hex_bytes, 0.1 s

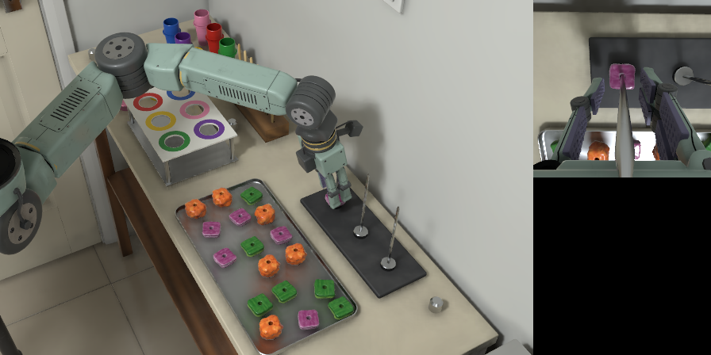R 122 984 969, 21 97 12, 48 0 -88, 44. Base. Camera 1049, 0 70 71, 100 1 0

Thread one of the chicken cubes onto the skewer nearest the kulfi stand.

72F7EF778800800800A2A800800800
